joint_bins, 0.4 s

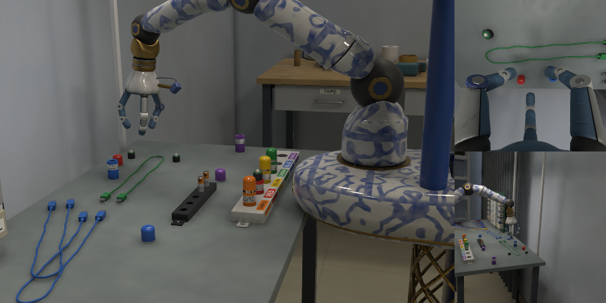R joints -10 49 -34 70 30 61 -86, 658 -89 127, 13 -1 -99, 49 87 5, 55, tips 0 -35 146, 31 18 147, -30 18 147. Torso joints 508. Base. Camera 16 1306 489, 27 -92 -28, -96 -27 -2

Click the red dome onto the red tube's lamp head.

159 184 136 38 138 146 140 99 128 128 128 128 128 128 128 128 128 128 128 128 128
